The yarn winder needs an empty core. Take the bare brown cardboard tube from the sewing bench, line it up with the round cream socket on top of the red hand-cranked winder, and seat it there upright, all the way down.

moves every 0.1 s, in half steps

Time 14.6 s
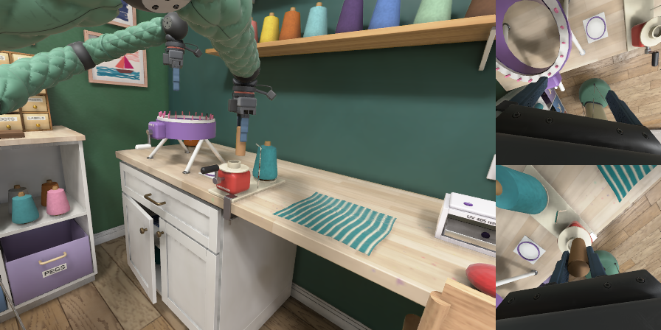C515 R496532439500600500529500404031e471465314 L432497490500600500529500404110e315465532

R467516514
R482516505
R493510500
hold
hold
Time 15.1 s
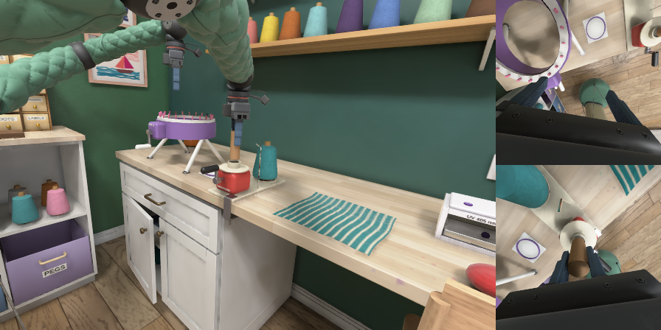C515 R492536441500600500529500404031e471466316 L432497490500600500529500404110e315465532

hold
hold
hold
R498496496
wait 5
R499496497
hold
hold
hold
R498500499
R498504499
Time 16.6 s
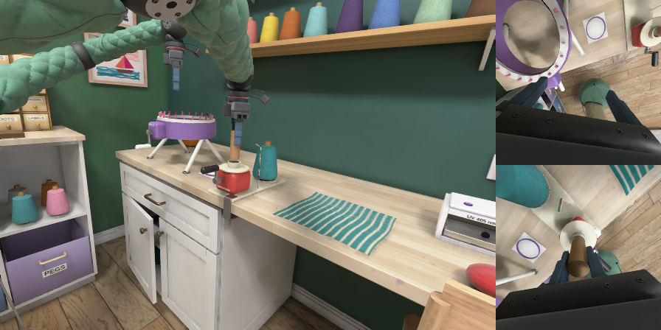C515 R492536441500600500529500404031e472466316 L432497490500600500529500404110e315465532

R498508499
R498508496
R498508496
R499506497
R498508499
